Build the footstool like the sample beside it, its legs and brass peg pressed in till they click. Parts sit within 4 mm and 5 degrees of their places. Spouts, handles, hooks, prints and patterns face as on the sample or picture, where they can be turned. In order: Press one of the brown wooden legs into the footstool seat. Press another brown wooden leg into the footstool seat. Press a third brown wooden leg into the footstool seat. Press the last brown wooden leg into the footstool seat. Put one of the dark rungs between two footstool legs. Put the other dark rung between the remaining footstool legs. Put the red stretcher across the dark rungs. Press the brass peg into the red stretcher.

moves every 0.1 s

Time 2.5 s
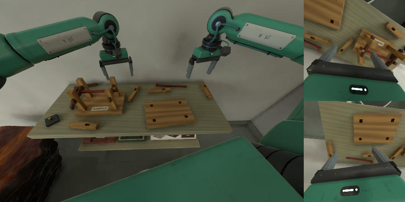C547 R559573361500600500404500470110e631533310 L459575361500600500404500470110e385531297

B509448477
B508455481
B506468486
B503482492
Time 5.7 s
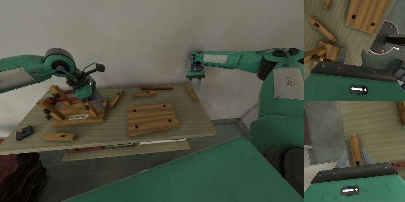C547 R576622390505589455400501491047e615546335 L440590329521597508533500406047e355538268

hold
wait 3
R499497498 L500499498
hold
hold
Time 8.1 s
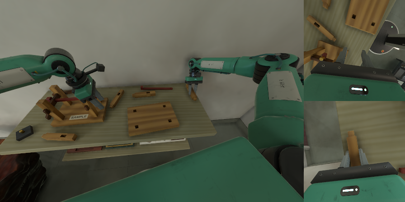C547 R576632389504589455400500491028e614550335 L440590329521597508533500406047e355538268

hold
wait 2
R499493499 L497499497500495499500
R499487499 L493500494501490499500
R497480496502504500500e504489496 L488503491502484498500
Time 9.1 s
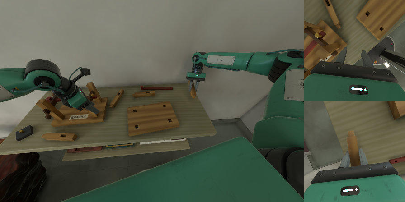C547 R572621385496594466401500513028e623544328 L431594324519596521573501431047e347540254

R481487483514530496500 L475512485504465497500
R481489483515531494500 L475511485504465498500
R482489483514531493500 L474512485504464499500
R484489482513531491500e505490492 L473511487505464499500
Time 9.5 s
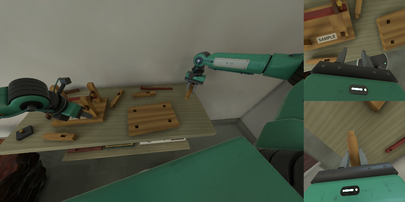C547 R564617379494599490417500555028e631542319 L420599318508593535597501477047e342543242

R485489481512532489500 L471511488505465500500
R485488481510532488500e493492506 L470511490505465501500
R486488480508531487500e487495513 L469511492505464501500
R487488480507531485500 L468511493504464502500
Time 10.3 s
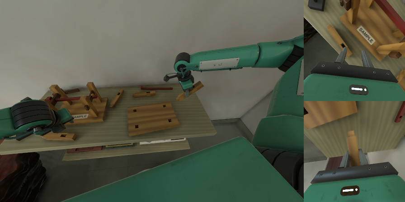C547 R552607361535593501496501600028e617532330 L393609311464587533568500574047e341548236

R487487475498531483500 L469510491502465504500e503505512
R486488474496531483500e458483519 L470511491502465504500e502505511
R485490473495531484500e461487516 L472512490502467505500e503506510
R483491472493532485500e467494514 L477513492501474505500
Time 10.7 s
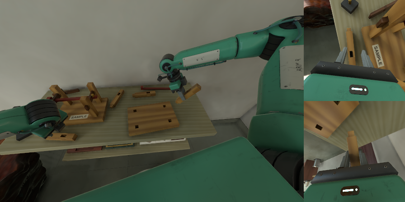C547 R545602351552582476541500591028e600525338 L380614308447584513523500597047e342551240

R482493471491532486500 L484515494500481503500
R481495471490531487500 L492514496500489502500
R480496472489531489500 L497510498500495501500
R479496471487531490500e495516507 L500505499
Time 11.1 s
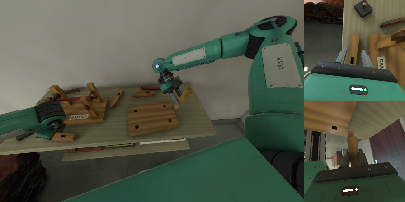C547 R537600338547566441578500563028e592527343 L376621306443582502504500600047e342554242

R478497472486530492500
R480499476487527494500
R484500481489523496500
R489502488493515498500
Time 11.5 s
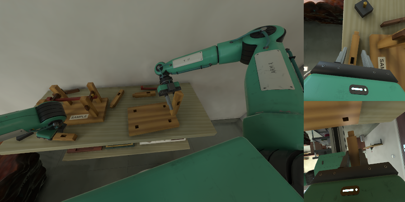C547 R529600329527550418595500532028e593533344 L376621306443582502504500600047e342554242

R494503493496508499500
hold
R500500498500501500500
R501499499
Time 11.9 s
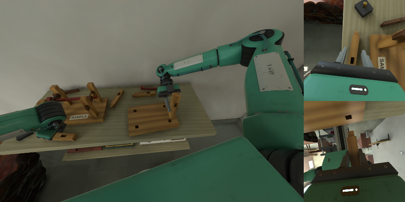C547 R526601327518545413598500521028e594535344 L376621306443582502504500600047e342554242

hold
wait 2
R501500500 L501499499
R502500500
hold
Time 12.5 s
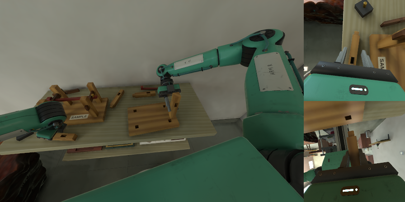C547 R527601327518545413598500521028e594535344 L376621306443582502504500600047e342554242

L501499500
hold
L501499499
R500502499
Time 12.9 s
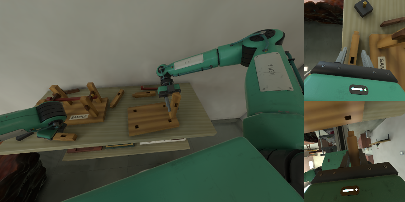C547 R527601327518545413598500521028e594535344 L376621306443582502504500600047e342554242

R500507499
R500512499
R500517500501500501500
R500518500
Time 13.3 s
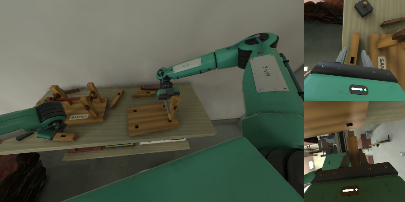C547 R527606327518546413598501521028e593537345 L376621306443582502504500600047e342554242

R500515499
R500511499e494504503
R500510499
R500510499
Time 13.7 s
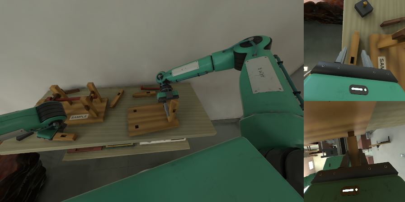C547 R526612327518546413598501521028e592540346 L376621306443582502504500600047e342554242

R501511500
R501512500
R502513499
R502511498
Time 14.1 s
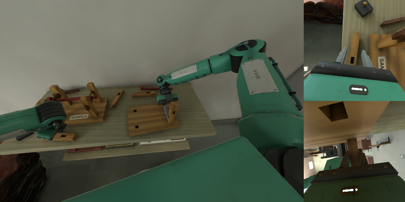C547 R527618327518546413598501521028e591543347 L376621306443582502504500600047e342554242

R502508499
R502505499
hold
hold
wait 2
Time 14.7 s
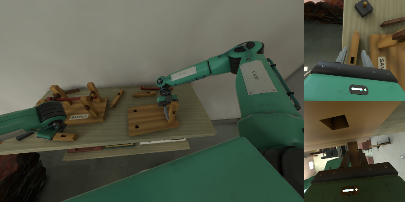C547 R527620327518546413598501521028e591545347 L376621306443582502504500600047e342554242

R501499499500500499514e502505500
hold
R501499499500500500500
hold
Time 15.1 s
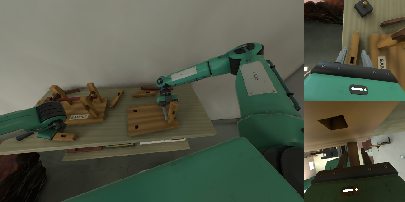C547 R527620327518546413598500521042e591546347 L376621306443582502504500600047e342554242

R500498499
R500492499
R501484499
R501472499
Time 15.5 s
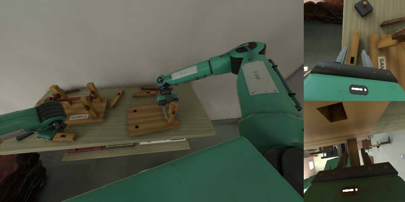C547 R527618327518546413598501521042e592544346 L376621306443582502504500600047e342554242

R500462499
R500456500
R501455500e505477493
R501456500
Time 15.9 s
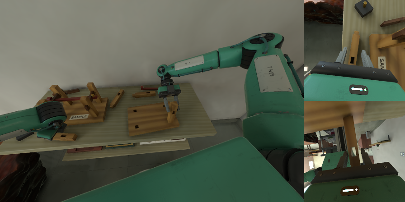C547 R527602327518546413598501520042e596536343 L376621306443582502504500600047e342554242

R500459499
R500468499
R501479499
R501489499
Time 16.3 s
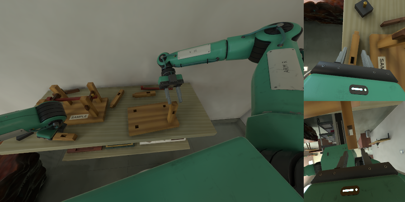C547 R527586327518546413598501521042e598529341 L376621306443582502504500600047e342554242

hold
hold
R501500499500500500460
R501499499500500500460
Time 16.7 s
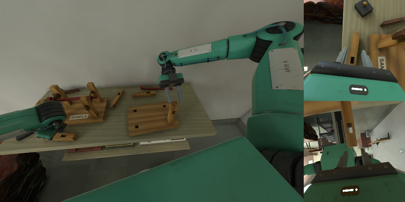C547 R527585327518546413598501521040e598529341 L376621306443582502504500600047e342554242

R501499499500500500460
hold
hold
hold
R500500499
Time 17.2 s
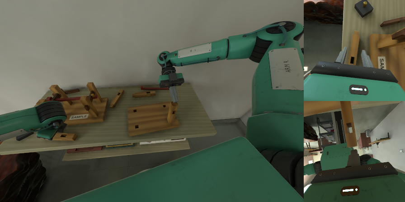C547 R527585327518546413598501521000e598529341 L376621306443582502504500600047e342554242

R500502499
R500505499
R501509499
R502512499
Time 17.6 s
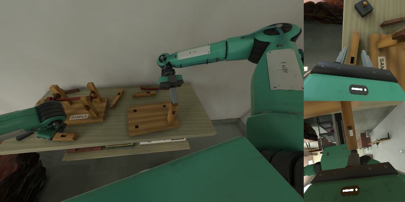C547 R527587327518546413598501521000e598530341 L376621306443582502504500600047e342554242

R503513499e496504503
R503515499
R503516500
hold
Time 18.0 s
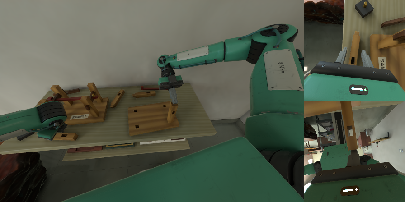C547 R527588328518544412598501521000e597531343 L376621307443582502504500600047e342554244

hold
hold
R502512498 L501502500
R501508499 L502507500
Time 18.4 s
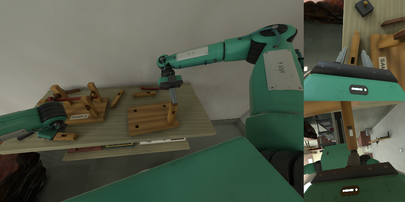C547 R527587328518543412598501521000e597531343 L376622307443582502504500600047e342554244

R500502499506498501500 L502513500501500501500
R499498500507495501500 L502515500
R498499503509490502500 L502516499
R498502506510487503500 L501515499
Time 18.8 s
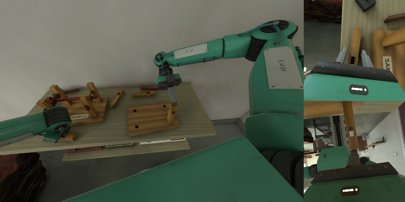C547 R526587328524550417596501528000e594529342 L376628306442582503504499600047e342557244

R498504507508489503500 L500511499
R499505505505492502500 L500507499
R501505503503496501500
hold
